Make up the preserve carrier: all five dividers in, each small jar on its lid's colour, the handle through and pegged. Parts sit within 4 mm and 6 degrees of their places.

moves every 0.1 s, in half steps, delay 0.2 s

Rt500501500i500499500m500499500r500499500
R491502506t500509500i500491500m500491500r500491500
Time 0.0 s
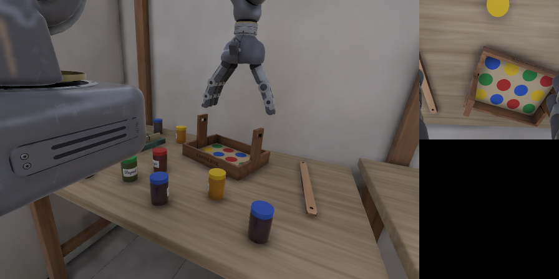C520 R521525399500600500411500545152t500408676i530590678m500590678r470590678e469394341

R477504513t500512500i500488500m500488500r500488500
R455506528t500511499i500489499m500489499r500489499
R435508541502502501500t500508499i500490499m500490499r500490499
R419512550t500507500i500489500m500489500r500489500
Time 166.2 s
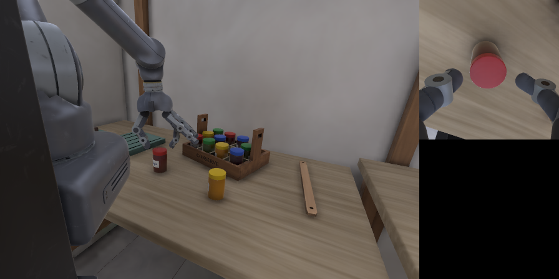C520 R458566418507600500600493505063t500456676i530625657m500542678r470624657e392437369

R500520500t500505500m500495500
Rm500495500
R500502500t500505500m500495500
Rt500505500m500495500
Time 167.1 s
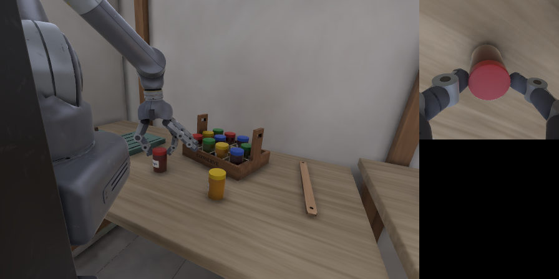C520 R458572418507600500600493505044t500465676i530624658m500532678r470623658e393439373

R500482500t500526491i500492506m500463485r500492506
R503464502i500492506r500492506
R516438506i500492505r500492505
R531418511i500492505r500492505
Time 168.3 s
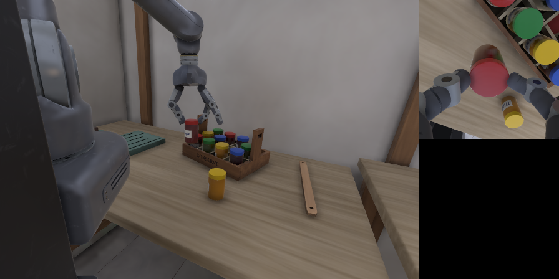C520 R488544429506600500600494504042t500466675i530599675m500532677r470598675e409433376

R600488537
R598494536501502498500
R592506535
R583516531
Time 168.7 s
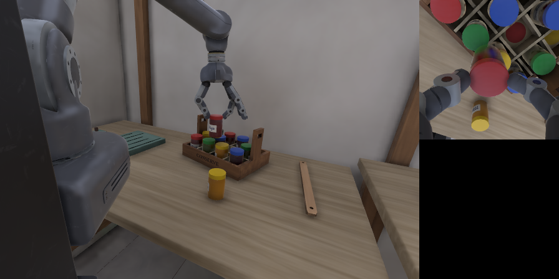C520 R507541437506600500600494504042t500466675i530598675m500532677r470598676e424439387

R555526522
R527528510
R507516504
hold
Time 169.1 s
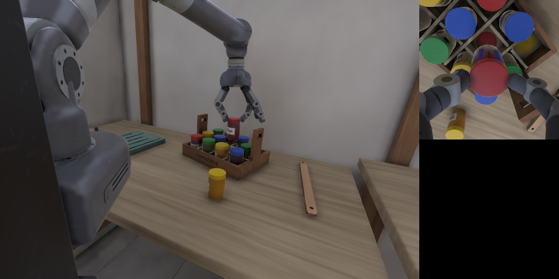C520 R525545443506600499600494503042t500466675i530598675m500532677r470598676e439447396

hold
hold
hold
R500516500502500501500
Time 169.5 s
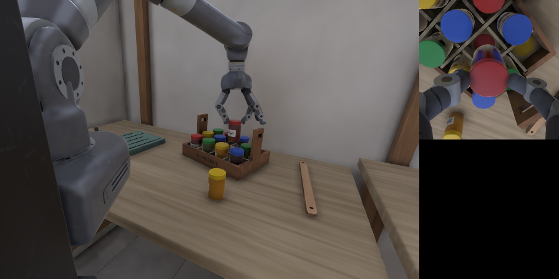C520 R526547444507600500600493503042t500466675i530598676m500532677r470598676e439448397

R501536498502500504500e507514512
R499554497504500505500e509522516
R499562497505500503500
R499560497
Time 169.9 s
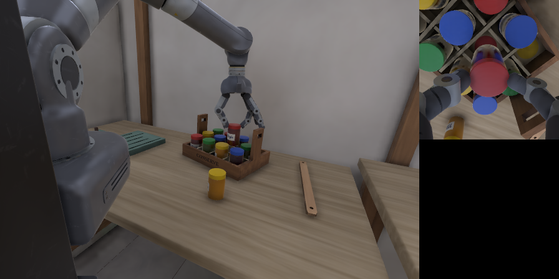C520 R526552444505600501600495503042t500466675i530598676m500532677r470598676e440450398

R500550500
R499534502
R498520499
R499510497
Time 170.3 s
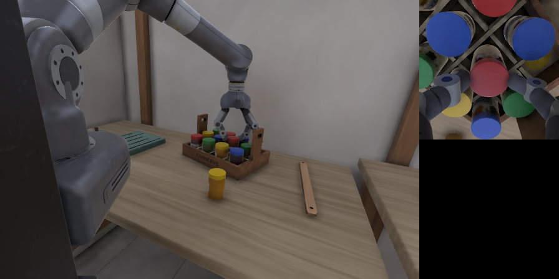C520 R526565444504600503600496503042t500466675i530598676m500532677r470598676e442455401

R501506498
hold
hold
R500498500
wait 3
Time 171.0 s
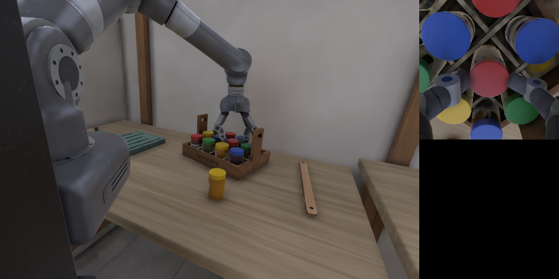C520 R525567443504600503600496503042t500466675i530598676m500532677r470598676e443456402

R500502500500496500500t500515496m500477493
R500502500500494500500t500503499m500496499
R501502498500496500500t500499500m500501500
R500500500t500497500m500502500
R500486500t500496500m500503500
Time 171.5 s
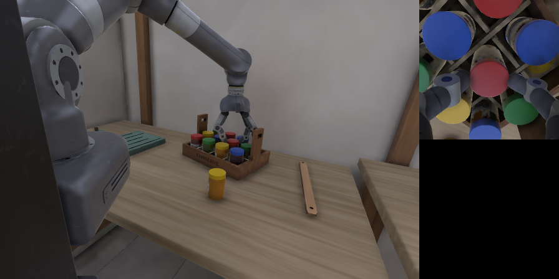C520 R525567444504600503600496505043t500466675i530598676m500533678r470598676e443456402

R498466499t500494500i500505497m500505500r500505497
R497438493t500492500i500515491m500508500r500514491
R496418485i500516490r500520487
R488418463498500499500i500516489r500519487
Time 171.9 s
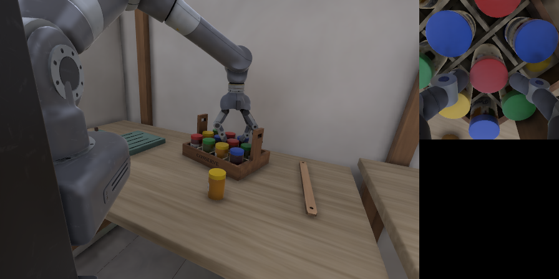C520 R525564443504600503600496506051t500462675i530598675m500536678r470599675e443454400

R482432440i500514489r500514490
R476458420i500511492r500508494e466448453
R472482405497500501500i500507494
R470504401r500502498
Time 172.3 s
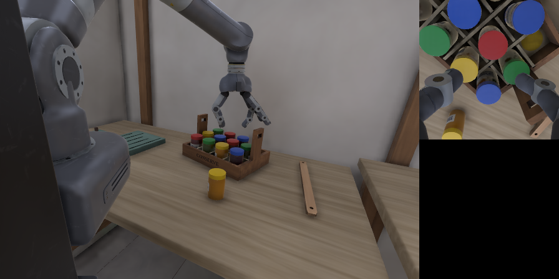C520 R523547436505600503600495506063t500456675i530617663m500542678r470620661e438442392

R470518401i500501499
R470526404497502498500
R470532404
R471536406e491478470
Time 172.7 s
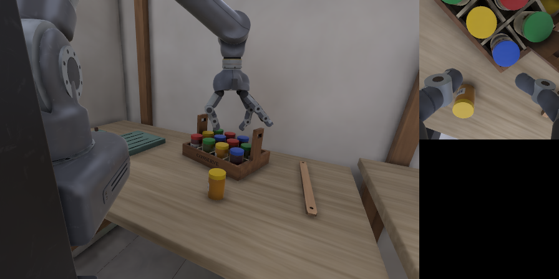C520 R517546414505600503600495506063t500456675i530624657m500543678r470624658e432432381

R473542407
R475550419
R479554431497500498500
R487548455
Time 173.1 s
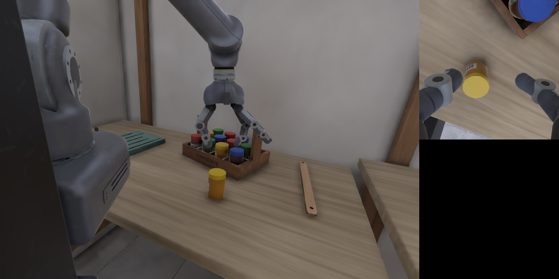C520 R510554393506600502600494505063t500456675i530624657m500543678r470624657e430426373

R493536478
R498520492
hold
hold
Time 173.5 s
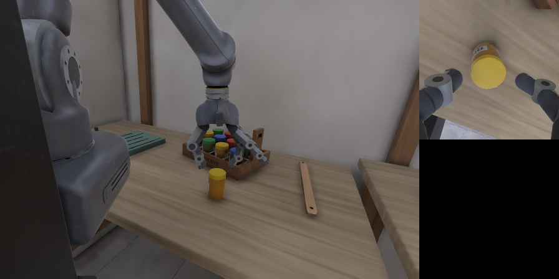C520 R507564383507600501600493505063t500456675i530624657m500543678r470624657e433426373

hold
R500516500500502500500t500504500m500496500
R501532498t500505500m500495500
R501530498
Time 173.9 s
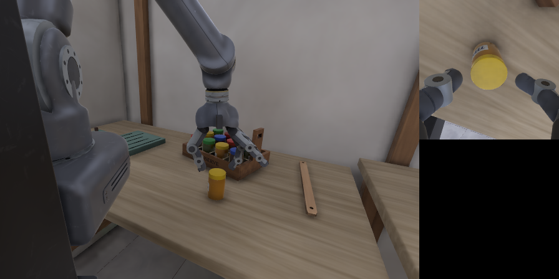C520 R507565382507600501600493505063t500456675i530624657m500543678r470624657e434426373

R501520498t500505500m500495500
Rt500504500m500496500
R500502500t500504500m500496500
Rt500504500m500496500
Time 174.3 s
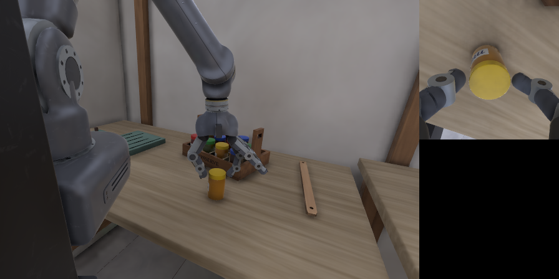C520 R507571382507600500600493504054t500460676i530624657m500538678r470624657e437429377

Rt500504500m500496500
Rt500504500m500501500
Rm500494499
Rt500513497i500495505m500479494r500495504
R500496500t500521493i500493506m500465487r500493506
R500482500t500524492i500493506m500463486r500493506
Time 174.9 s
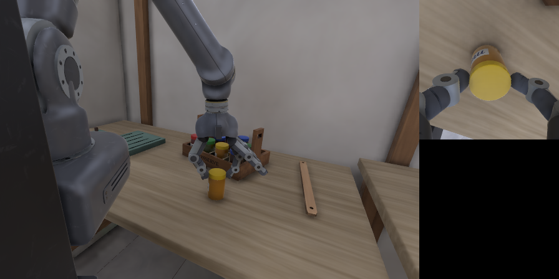C520 R507572382507600501600493504046t500465676i530624657m500534678r470624657e437429377

R501464503t500526491i500490508m500463485r500492506
R502438511i500493505m500463486r500492506
R505416525r500492506e454482467
R509414544i500497502r500492505
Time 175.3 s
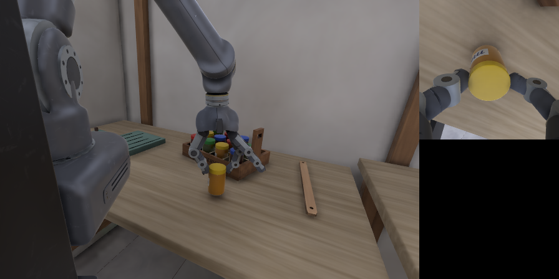C520 R507566383507600501600493504042t500466675i530613667m500532677r470615665e435427375

R513426567r500492505
R520444585r500493504
R524462595499502502500i500502499r500492504
R527474597
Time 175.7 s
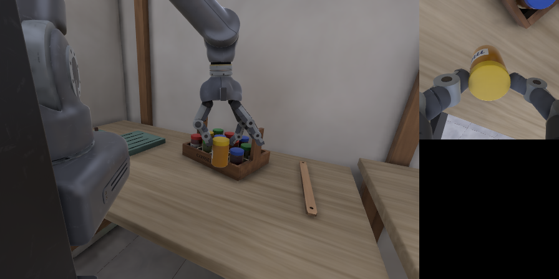C520 R510549394507600501600493504042t500466675i530606672m500532677r470606671e427424370

R534480597r500494503
R545482592r500495502
R554482589e537546553
R567484580
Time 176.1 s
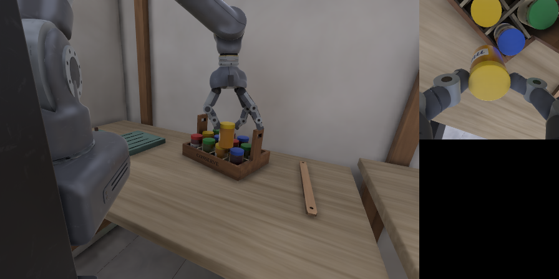C520 R516543416506600500600494503042t500466675i530608671m500532677r470598675e429431380

R578484571
R585486564
R586492559503502499500
R580506553
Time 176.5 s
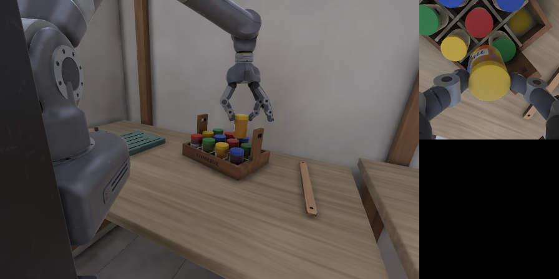C520 R529540431506600499600494503042t500466675i530608670m500532677r470595676e440442391

R569522544
R546532528
R521530512
R506516502
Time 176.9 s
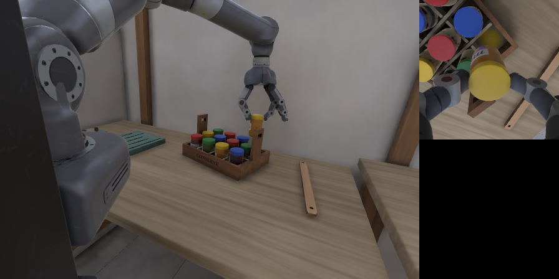C520 R548543444506600499600494502042t500466675i530608670m500532677r470595676e457454398

R502504501
R500500500501500498500
hold
R498500499
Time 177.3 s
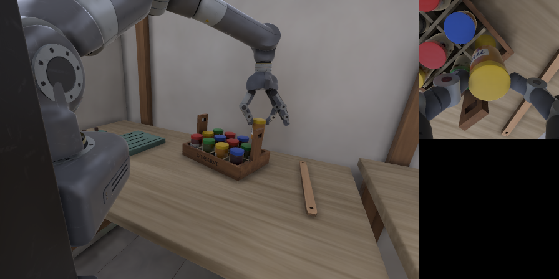C520 R549547445506600500600494502042t500466675i530608670m500532677r470595676e460457399

R501516498
R501536498
R501558498e499526516
R502568497
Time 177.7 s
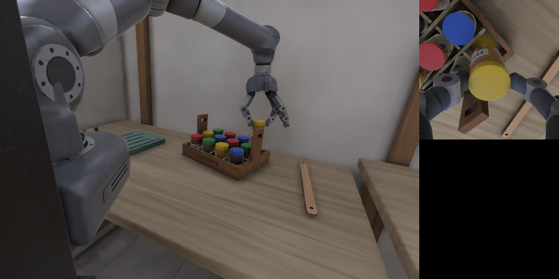C520 R549549445507600500600493502042t500466675i530608670m500532677r470595676e459457400

R501566498
R501554498
R498538499
R498522499
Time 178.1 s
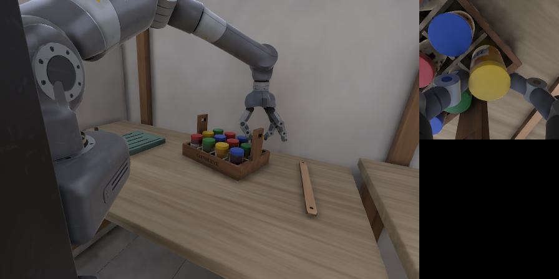C520 R550564444506600500600494502042t500466675i530608670m500532677r470595676e460464403

R500512500
R500506500
hold
hold
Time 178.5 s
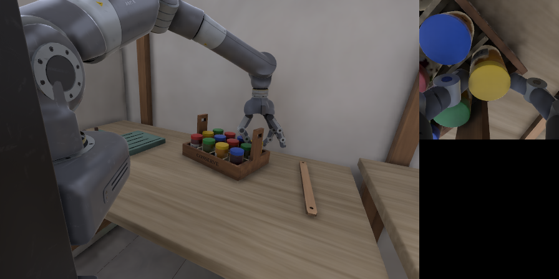C520 R550569444506600500600494502042t500466675i530608670m500532677r470595676e461466404

R500500500500502500500t500513497m500480495
R500500500500506500500t500501500m500499500
Rt500498500m500501500
R500498500500502500500t500497500m500502500
R501488498t500497500m500503500
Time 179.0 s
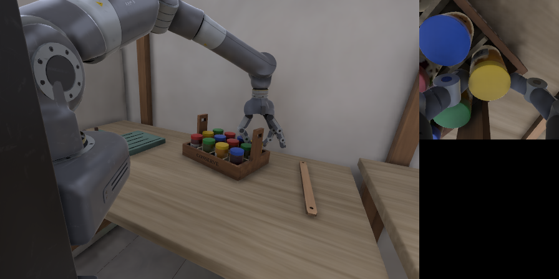C520 R550569444507600500600493500044t500466676i530608670m500533678r470595676e461467404

R501472498500502500500t500492500i500505497m500507500r500508496
R506456492501510503500t500491500i500509494m500508500r500516491
R510450485501516506500m500506500r500517491
R515462481499518504500t500496500i500506495r500516490
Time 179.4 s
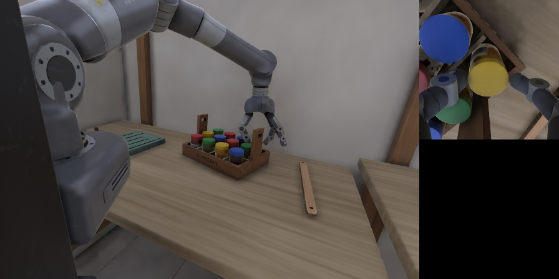C520 R550566444507600500600493499052t500462676i530609670m500537678r470596675e461465404

R514480483501516503500t500499500i500509493r500513490
R507494490i500509493r500511491
hold
Ri500503497r500505496
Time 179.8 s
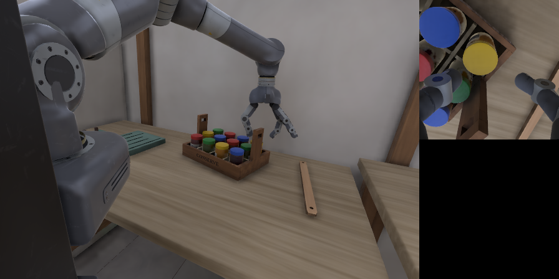C520 R552558441504600500599496486064t500455676i530618663m500542678r470616664e463462402

Ri500502498
hold
Rt500493503i500499501m500507502r500496504
Rt500477505i500488509m500523504r500485512
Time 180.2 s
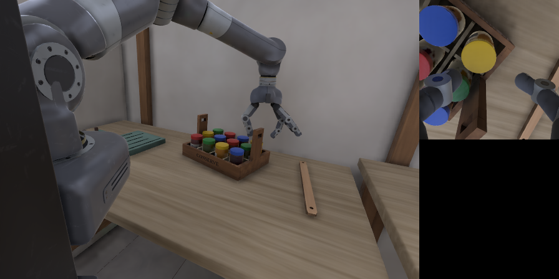C520 R553558440504600500599496486064t500455676i530622660m500542678r470624657e463462401

Rt500462502i500476515m500533502r500475517
Rt500460498i500476515m500540498r500472517
Rt500474497i500480511r500479511
Rt500487497i500488505m500516497
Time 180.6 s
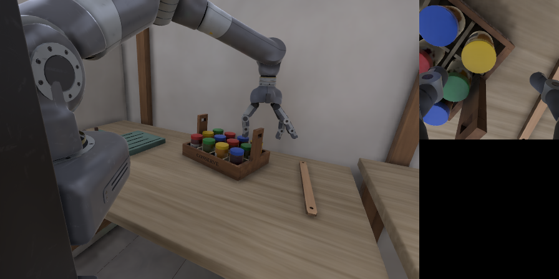C520 R553558440504600500599496486115t500430680i530606671m500568682r470607670e463462401

Rt500492497
hold
R500498500t500500499i500496500m500497500r500495500
R504488501499502502500t500511500i500488500m500489500r500487500
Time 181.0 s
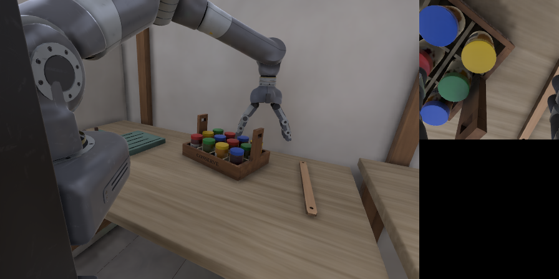C520 R553558440504600500599496486152t500410677i530590678m500590678r470591678e463462401

R510478499t500512500i500488500m500489500
R524478499500502500500t500510499i500489499m500490499r500490499
R540484498500504500500t500507499i500489499m500490499r500489499e533518498
R555494496502506501500t500506500i500488500m500489500r500489500
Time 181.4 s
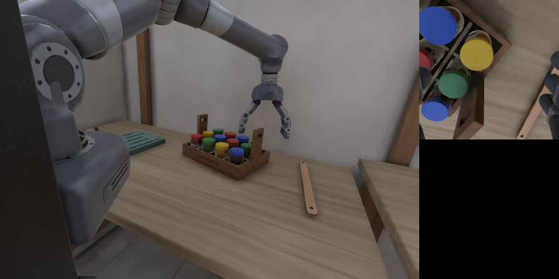C520 R554555440503600500599497485137t500419677i530578678m500579679r470579678e464462401

R567506496502506501500t500506500i500487500m500488500r500488500
R574514494502504501500t500507500i500487501m500488500r500487500
R574524489502504501500t500508499i500487500m500489500r500488500
R573530484502506501500t500508499i500488500m500488500r500488500
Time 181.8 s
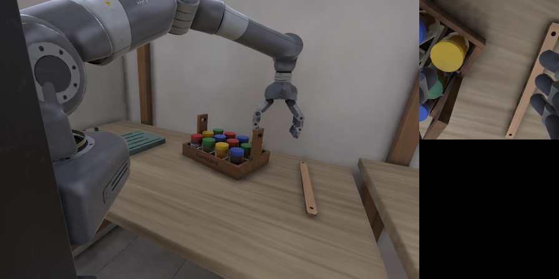C520 R567554439502600500598498481117t500426676i530564678m500566678r470565678e475467400

R570532477500506500500t500509500i500488500m500488500r500488500
R560534463500506500500t500510500i500488500m500488500r500488500
R549538451503506499500t500511500i500488500m500488500r500488500
R531536439503506499500t500511500i500488500m500488500r500488500
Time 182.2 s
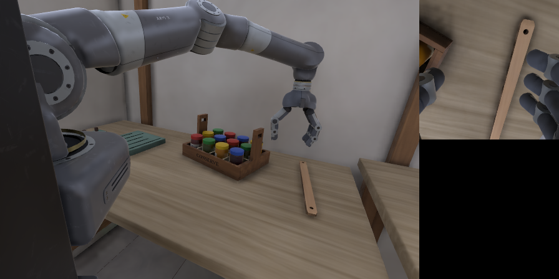C520 R583561435501600499597499477094t500435676i530550678m500552678r470551678e492479395

R516534432502506501500t500511500i500488500m500488500r500488500e497494498
R503532427500506500500t500510500i500488500m500488500r500488500
R494530426500506500500t500512500i500495500m500489500r500495500
R487528429500506500500t500512500i500495500m500495500r500495500
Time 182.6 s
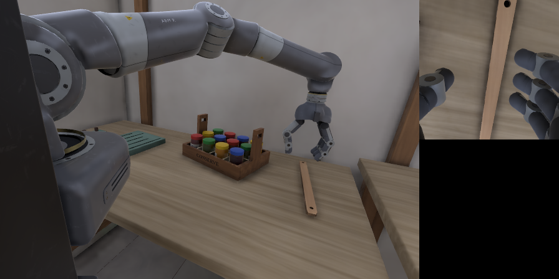C520 R589569421500600500596500472068t500447676i530535678m500538678r470537678e497481392

R484528430500506500500t500512500i500498500m500496500r500496500
R484530437499504502500t500512500
R488528446499504502500t500501500r500499500
R490526460500504500500t500506498i500496499m500496499r500496499
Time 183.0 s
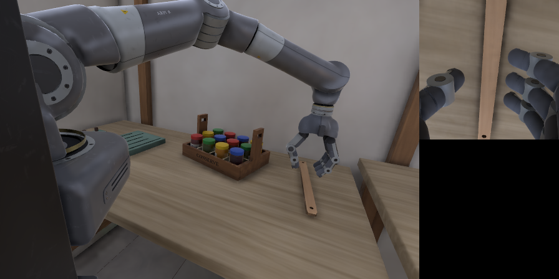C520 R587575407500600501595500469049t500458676i530530678m500531678r470531678e493475392

R493522478t500504500i500499500m500500499r500499500
R497512491t500505500m500501500r500500501
Rt500504501r500501501
R500500500t500504499i500499500m500498500r500498500
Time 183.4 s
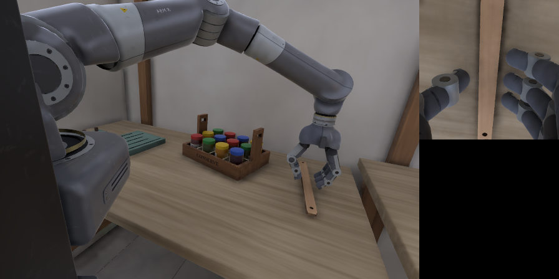C520 R584581398500600501594501466040t500464675i530528678m500527678r470528678e493474391

Rt500509497i500496499m500495499r500495498
R499502502t500501500i500501500m500500501r500501500
R499514502499502502500m500502500r500502500
R496524502
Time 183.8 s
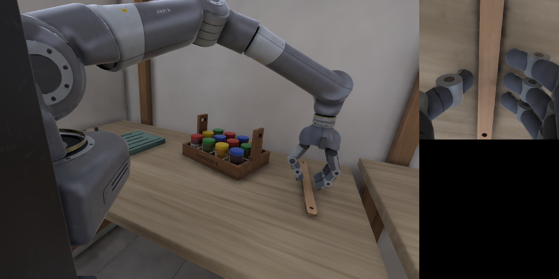C520 R584581398500600501594500466034t500470675i530527678m500527678r470527678e493474392

R497524501
R500516500
R500508500
hold
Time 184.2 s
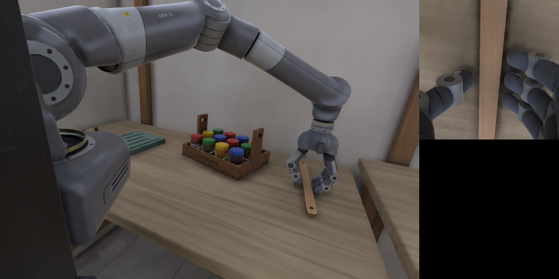C520 R584586398499600500594501465036t500469676i530529678m500529678r470529678e494477392

hold
hold
R500502500500498500500t500504500i500496500m500497500r500496500
Rt500505500m500496500r500495500
Ri500496500
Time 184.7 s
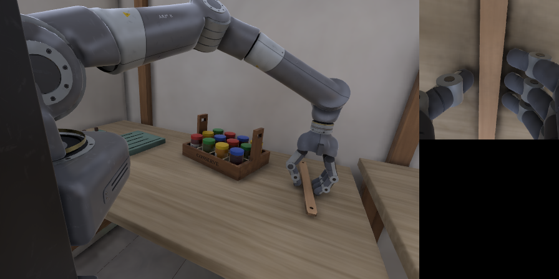C520 R584586398499600500594501465036t500469676i530529678m500529678r470529678e494477392

Rt500505500i500496500m500496500r500495500
Rt500505500i500496500m500496500r500495500
Rt500505500i500496500m500496500r500495500
Rt500499500i500495500m500496500r500499500
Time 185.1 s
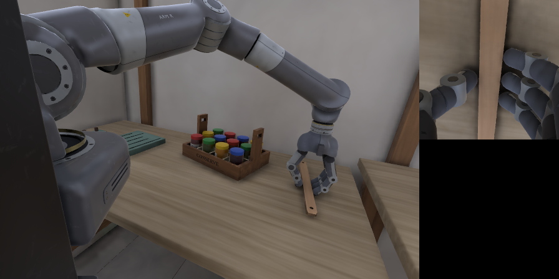C520 R584587398499600500594501466028t500474676i530524678m500525678r470524678e494477392

Rt500499500i500501500m500496500r500501500
Rt500506498i500498499m500499500r500497499
R498498499t500517494i500494497m500495498r500492497
R498484499500498500500t500525490i500488496m500491497r500487496
R500464500500494500500t500525490i500487496m500488496r500486496
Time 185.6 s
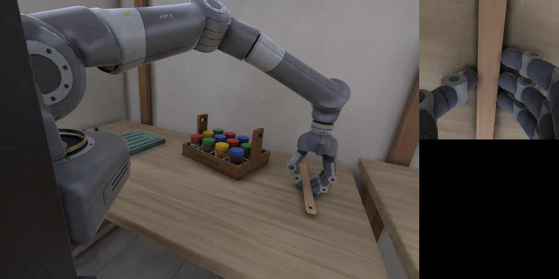C520 R584587398499600500594501466023t500475676i530522678m500521678r470522678e494477392

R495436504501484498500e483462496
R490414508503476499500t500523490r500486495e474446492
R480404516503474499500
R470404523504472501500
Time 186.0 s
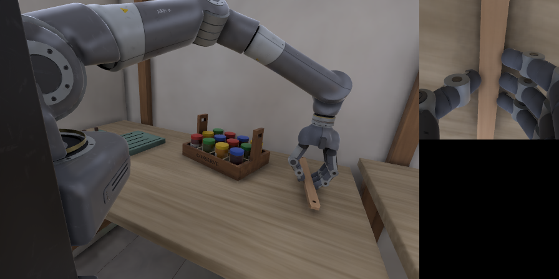C520 R584581398499600500595501470020t500478675i530522678m500522678r470521678e492472391

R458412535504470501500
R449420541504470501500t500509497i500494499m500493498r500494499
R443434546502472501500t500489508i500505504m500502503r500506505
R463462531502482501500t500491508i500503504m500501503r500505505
